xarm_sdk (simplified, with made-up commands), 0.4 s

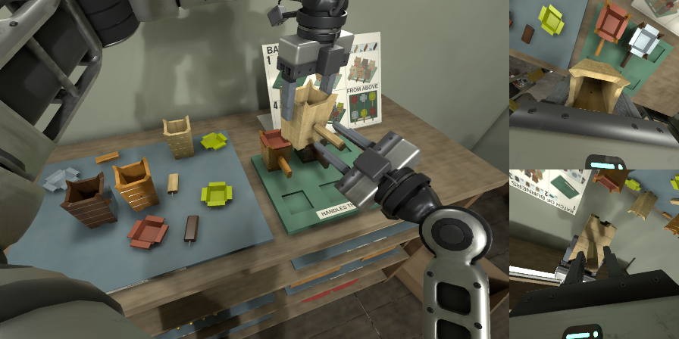R 460 63 1092, 56 83 -1, -65 43 -63, 34. L 505 126 1114, 0 1 -100, 83 -56 0, 71. Base. Head 26 45. Camera 113 36 1339, 63 32 -71, 45 -90 0
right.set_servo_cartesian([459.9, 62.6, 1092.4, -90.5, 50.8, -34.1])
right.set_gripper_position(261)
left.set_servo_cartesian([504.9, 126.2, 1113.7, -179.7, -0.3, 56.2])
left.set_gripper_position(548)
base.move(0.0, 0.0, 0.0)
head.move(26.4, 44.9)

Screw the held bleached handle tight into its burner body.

right.set_servo_cartesian([460.1, 62.5, 1092.4, -90.2, 38.0, -33.4])
left.set_servo_cartesian([504.7, 126.6, 1114.2, -179.7, -0.3, 56.2])
left.set_gripper_position(471)
